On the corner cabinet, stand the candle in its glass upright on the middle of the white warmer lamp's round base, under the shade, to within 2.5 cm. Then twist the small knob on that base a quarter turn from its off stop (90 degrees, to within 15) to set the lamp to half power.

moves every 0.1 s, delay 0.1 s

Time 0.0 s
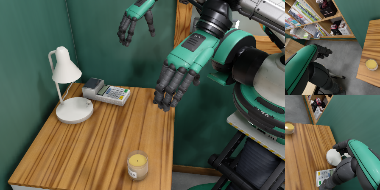C537 R496591452500600500420500439096t515488623i521606624m504606625r487607622l472604602e571583516 L521580362500600499580501560096t515512623i521394624m504394625r487393622l472396602e601555321

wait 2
R499501497
R496502493501500500500
R493504488502499500500
R491505483502499500500
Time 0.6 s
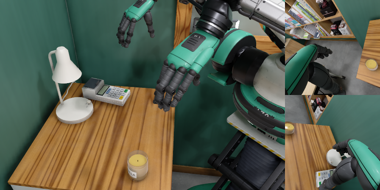C537 R495592450501600501421501439096t515488623i521606624m504606625r487607622l472604602e568582516 L521580362500600499580501560096t515512623i521394624m504394625r487393622l472396602e601555321

R489507478502498501500
R488511473502498501500
R499500502500500500500
hold
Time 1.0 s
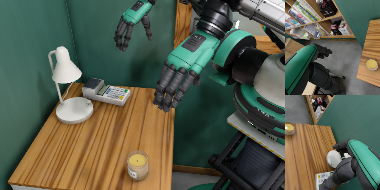C537 R494593447501600502421502439096t515488623i521606624m504606625r487607622l472604602e566581515 L521580362500600499580501560096t515512623i521394624m504394625r487393622l472396602e601555321

R500500500
R500500500
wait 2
R500500499500501499500
R499501497501502498500e500491497
R497502495503504496500e499482493
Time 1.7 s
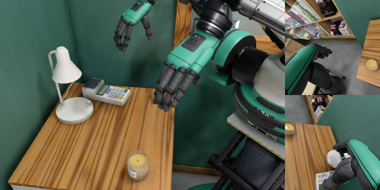C537 R494593447502600502421503439096t515488623i521606624m504606625r487607622l472604602e566580515 L521580362500600499580501560096t515512623i521394624m504394625r487393622l472396602e601555321

R497503492505505495500e497476490
R497504487506505494500e494473487
R497505484506505494500e493471484
R496507482506505494500e491472482
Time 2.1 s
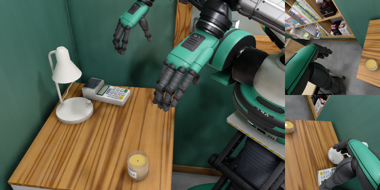C537 R493595443510599509417513446096t515488623i521606624m504606625r487607622l472604602e564568509 L521580362500600499580501560096t515512623i521394624m504394625r487393622l472396602e601555321

R496508482505505495500e489474481
R497508483505504495500e490479483
R499506487504502496500e491485486
R500504492502501498500
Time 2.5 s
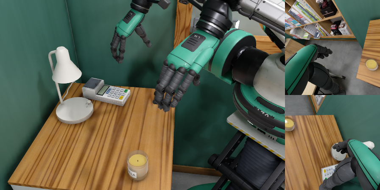C537 R492598436518597516415524452096t515488623i521606624m504606625r487607622l472604602e559559502 L521581362500600499580501560096t515512623i521394624m504394625r487393622l472396602e601556321

R500501496
hold
R500500500500500500500
hold
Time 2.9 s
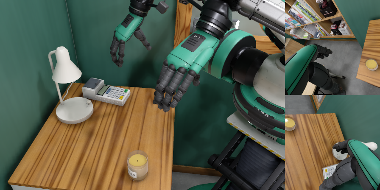C537 R492598435519597517415525453096t515488623i521606624m504606625r487607622l472604602e559558501 L521580362500600499580501560096t515512623i521394624m504394625r487393622l472396602e601556321

R500500500
R499501499
R497505495
R494512488499498500500e486503499
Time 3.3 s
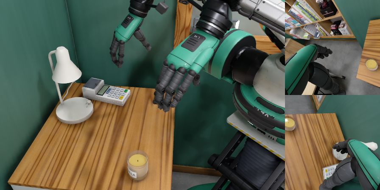C537 R491599434519597517415525453096t515488623i521606624m504606625r487607622l472604602e558558501 L521580362500600499580501560096t515512623i521394624m504394625r487393622l472396602e601556321

R491520479498497500500e476507499
R489527472497496500500e469511497
R489534466495496500500e464516496
R491540460492495499500e461523496
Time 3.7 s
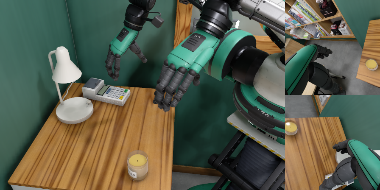C537 R487610423519597514418524448096t515488623i521606624m504606625r487607622l472604602e545563499 L521581362500600499580501560096t515512623i521394624m504394625r487393622l472396602e601555321

R494544456489495498500e459530496
R498547453486496497500e460538497
R502546453483498496500e463545498
R507545455480500495500e470552500
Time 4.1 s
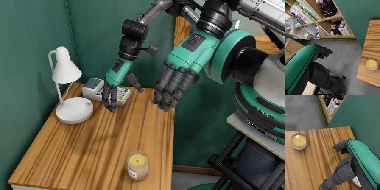C537 R486630403523597498422517440096t515488623i521606624m504606625r487607622l472604602e529577497 L521580362500600499580501560096t515512623i521394624m504394625r487393622l472396602e601556321

R510541458478503494500e478557503
R511536464477505493500e486559504
R509529471476507492500e496559508
R508524479477509492500e505559510
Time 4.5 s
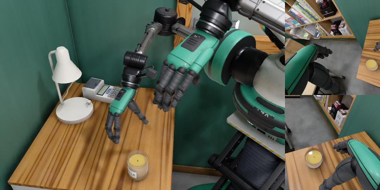C537 R490645387531589466419506441096t515488623i521606624m504606625r487607622l472604602e523599499 L521580362500600499580501560096t515512623i521394624m504394625r487393622l472396602e601555321

R506520487479511492500e513555511
R502515495481512492500e519546511
R500513502483512493500e523537511
R499509505486511495500e524530510
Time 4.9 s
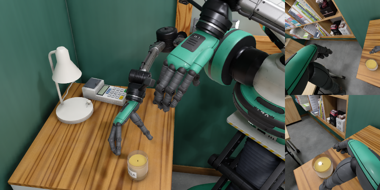C537 R491651383532572438411501455096t515488623i521606624m504606625r487607622l472604602e530619503 L521580362500600499580501560096t515512623i521394624m504394625r487393622l472396602e601556321

R498508507489510496500e522523509
R498505507492508497500e517515506
R499505506495505498500e513510505
R499502503497503499500e507505502
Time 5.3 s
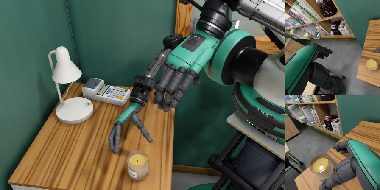C537 R491654386527562426406500466096t515488623i521606624m504606625r487607622l472604602e537626506 L521580362500600499580501560096t515512623i521394624m504394625r487393622l472396602e601556321

hold
hold
R501501498t500501500i500499500m500499500r500499500l500499500
R502504495t500505501i500495501m500495500r500495500l500497502
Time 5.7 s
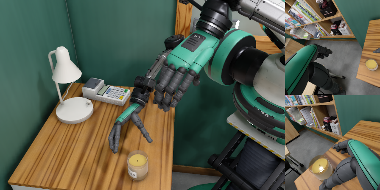C537 R491654386526561425406500467096t515488623i521605624m504606625r487607622l472604602e538627506 L521580362500600499580501560096t515512623i521394624m504394625r487393622l472396602e601556321

R503507491t500504501i500495501
R504510487t500504501i500496501m500495500r500495500
R505513483501500500500t500506501i500497501m500500501l500497501
R506515481t500510502i500495501m500499500l500498501e485503488
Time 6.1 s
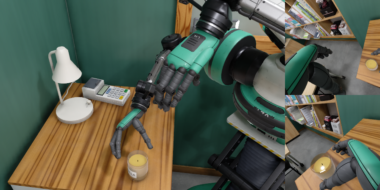C537 R492659380527562426406500466091t515494624i521600626m504601626r488600622l472601604e532625504 L521580362500600499580501560096t515512623i521394624m504394625r487393622l472396602e601556321

R505514483t500502501i500499500e491514488
R505512485t500503501i500499500m500497500e497522489
R504509490t500495499i500503499m500499500e500519491
R502505493e501513494
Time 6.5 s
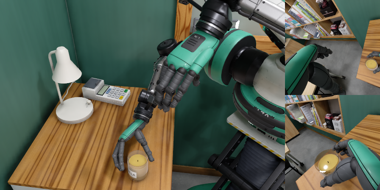C537 R495664374527562426406500466085t515498626i521598626m504599626r488600622l472600605e530631499 L521580362500600499580501560096t515512623i521394624m504394625r487393622l472396602e601556321

Re500506497
hold
hold
hold
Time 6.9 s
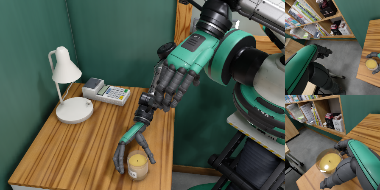C537 R495664373527562426406500466090t515494625i521600625m504600626r488600622l472600605e530633498 L521580362500600499580501560096t515512623i521394624m504394625r487393622l472396602e601556321

Rt500501500i500496500m500498500r500497500
Rt500507500i500491500m500492500r500492500l500496502
Rt500511500i500488500m500488500r500488500l500493503
Rt500510500i500488500m500488500r500488500l501492503
Rt500509499i500488500m500488500r500488500l501491503
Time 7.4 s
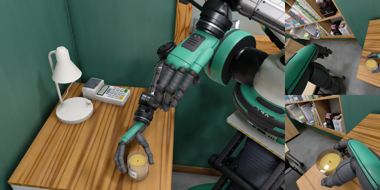C537 R495664373527562426406500466068t515504625i521587625m504588626r488588622l472593608e530633498 L521580362500600499580501560096t515512623i521394624m504394625r487393622l472396602e601556321

Rt500509500i500495500m500490500r500494500l500490502
Rt500497500i500495500m500495500r500495500
Rt500506500m500499499r500495500l500492500
Rt501521499i500490499m500496499
Rt502535495i500485498m500493498
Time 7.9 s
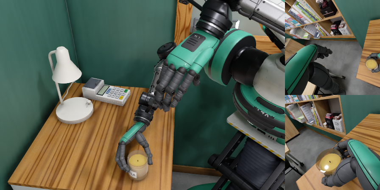C537 R495664373527562426406500466061t515505625i521580625m504582625r488580622l473581610e530633498 L521580362500600499580501560096t515512623i521394624m504394625r487393622l472396602e601556321

R501499500t502537493i499484497m500492498r500495499
R500496500500501501500t502536493i499482497m500489498l500498500
R500492500500502501500i499481497
R500483501500504500500t501534493i500480497m501488498
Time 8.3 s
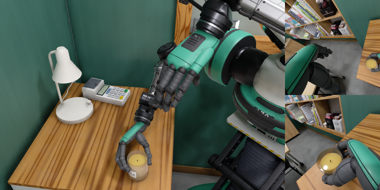C537 R495664373526562426406500467057t516509625i521581625m504583625r487580622l473578609e531634498 L521580362500600499580501560096t515512623i521394624m504394625r487393622l472396602e601556321

R499477503500506500500t500533494i500481497
R490478512500511500500
R479484522500515500500t500531495i500483497m500490498
R471492529500518500500t500529495r501495499e517507508
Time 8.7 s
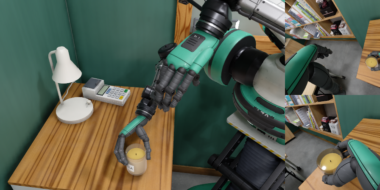C537 R491656376516562423402500479057t515509625i521580625m504582625r487580622l473577609e533634500 L521580362500600499580501560096t515512623i521394624m504394625r487393622l472396602e601556321

R469496531499519500500t500528496i499484498e519512506
R468498531499519500500i499485498e518515503
R469499530500519501500t501528496m501491499e515516499
R471499528500520501500e511515497
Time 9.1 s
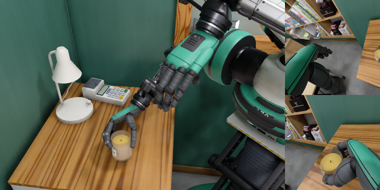C537 R477654389495562421400500506058t515508624i521580625m503582625r487580621l473577609e541640502 L521581362500600499580501560096t515512623i521394624m504394625r487393622l472396602e601556321

R474499526500520500500
R476498525500519500500
R477498523500519500500
R479499521500520501500
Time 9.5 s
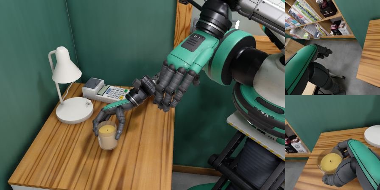C537 R466654400474562426406500533058t515508624i521580625m504582626r487580621l473577609e543646499 L521580362500600499580501560096t515512623i521394624m504394625r487393622l472396602e601556321

R480499520500520501500
R482499519500519500500e494508489
R483498519500519500500e492506489
R484498518500520500500e490506487
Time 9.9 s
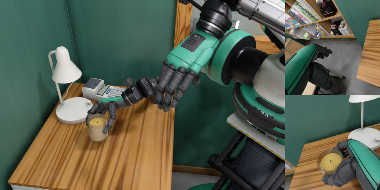C537 R457654409454561436419500558058t515508624i521580625m504582626r487580621l473577609e541650495 L521580362500600499580501560096t515512623i521394624m504394625r487393622l472396602e601555321

R484499517500520500500
R484499516500519500500
R485499516500519500500
R485499516500519500500
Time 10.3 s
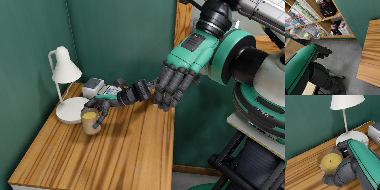C537 R449654416438561451438500579058t515508624i521580625m504582626r487580621l473577609e537653488 L521581362500600499580501560096t515512623i521394624m504394625r487393622l472396602e601555321

R485499516500519500500
R486499515500518500500
R488498513500516500500e487502484
R491499509500512500500e490500489
